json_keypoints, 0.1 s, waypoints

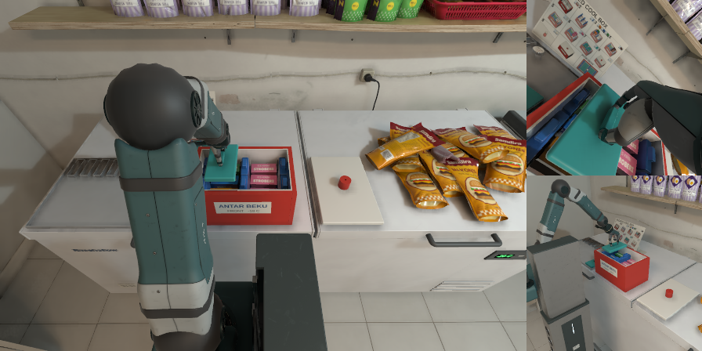R 86 -535 261, 2 0 -100, -1 -100 0, 28, tips 15 18 124, 16 77 125, 6 45 63. Base. Head -90 48. Camera -60 94 865, 0 -67 -74, -100 0 0
{"arm": {"points": [84.1, -535.3, 380.5, 86.5, -511.6, 260.5, 86.3, -559.3, 260.6], "thumb": [15.2, 18.0, 124.1], "index": [15.7, 76.8, 125.1], "middle": [6.4, 44.5, 62.7]}, "base": [0.0, 0.0, 0.000], "head": [-1.570, 0.839]}

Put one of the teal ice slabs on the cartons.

{"arm": {"points": [85.5, -534.2, 368.5, 86.5, -517.7, 248.5, 86.2, -551.0, 248.5], "thumb": [17.4, 39.7, 119.0], "index": [17.7, 54.7, 120.2], "middle": [6.5, 44.6, 62.7]}, "head": [-1.564, 0.839]}
